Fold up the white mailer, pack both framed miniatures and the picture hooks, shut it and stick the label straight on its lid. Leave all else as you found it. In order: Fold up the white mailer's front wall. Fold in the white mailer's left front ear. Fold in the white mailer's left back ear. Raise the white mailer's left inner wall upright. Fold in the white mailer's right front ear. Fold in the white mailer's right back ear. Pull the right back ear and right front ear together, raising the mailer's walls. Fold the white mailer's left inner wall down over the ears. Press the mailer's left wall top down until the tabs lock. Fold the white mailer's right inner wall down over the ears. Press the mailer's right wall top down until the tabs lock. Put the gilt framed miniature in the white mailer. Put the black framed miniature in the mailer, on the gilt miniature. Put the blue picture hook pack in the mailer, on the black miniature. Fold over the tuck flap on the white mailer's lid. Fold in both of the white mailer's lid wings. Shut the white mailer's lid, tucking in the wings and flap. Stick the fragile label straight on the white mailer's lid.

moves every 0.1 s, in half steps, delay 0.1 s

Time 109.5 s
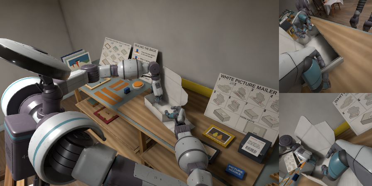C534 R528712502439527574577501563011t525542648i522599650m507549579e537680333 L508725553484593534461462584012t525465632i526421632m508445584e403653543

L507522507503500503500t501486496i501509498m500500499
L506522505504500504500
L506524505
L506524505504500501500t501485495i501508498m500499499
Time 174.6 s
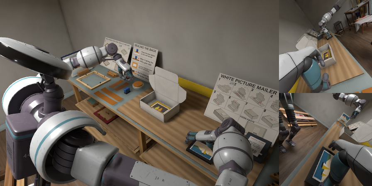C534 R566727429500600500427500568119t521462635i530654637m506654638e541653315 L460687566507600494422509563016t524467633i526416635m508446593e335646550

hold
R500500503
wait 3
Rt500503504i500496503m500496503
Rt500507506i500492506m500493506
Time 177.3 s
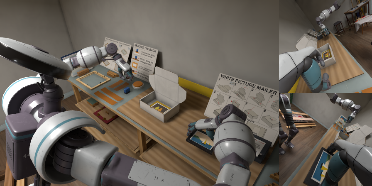C534 R563704434501600500427500569119t522474645i530639649m506638650e544647317 L460687565507600494422509563016t524467633i526416635m508446593e335647550

R450488596e518512566
R446500597500502500500e516518572
R447498596e514516573
R447496596501502499500e513512574
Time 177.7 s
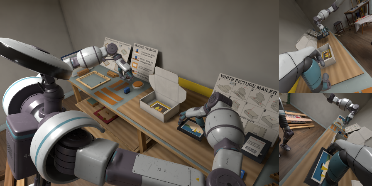C534 R553702454501600499428501570119t522474645i530639649m506638650e547650332 L460687566507600494422509563016t524467633i526416635m508446593e335646550

R446500594e510514577
R446498597501504501500e508512580
R447500596e505510580
R447500596t498532507e502510583
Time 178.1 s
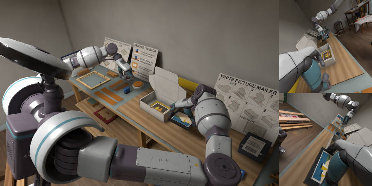C534 R541702474500600499430501571119t522474645i530639649m506638650e549652349 L460687566507600494422509563016t524467633i526416635m508446593e335646550

R447498596501502499500e499508586
R447498596e495508588
R446498597501502499500e492506588
R446498597503502500500e490504588
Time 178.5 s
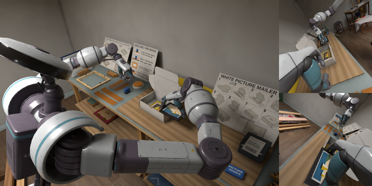C534 R530701494500600499431501572119t522475645i530639649m506639650e548653369 L460687566507600494422509563016t524467633i526416635m508446593e335646550

R447500596503502500500e485504590
R447500596501502499500e481502589
R449500594501504499500e477500590
R451512586e475506580
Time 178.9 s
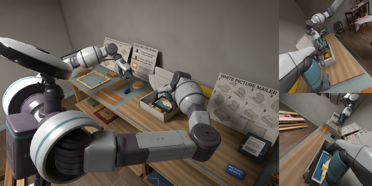C534 R519701514500600499432501573119t521475645i530639649m506639650e545654388 L460687566507600494422509563016t524467633i526416635m508446593e335646550

R462526571e476512565
R478550539e482524535
R493566513e488532508
R501568499e491534495
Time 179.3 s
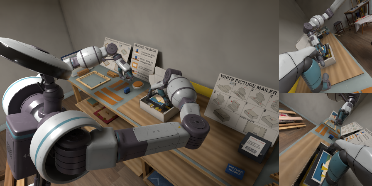C534 R512709527500600499433501574119t521475645i530639649m506639650e540658398 L460687566507600494422509563016t524467633i526416635m508446593e335646550

R503556497e493528493
R501544499t499533507
R500536500
R499522499
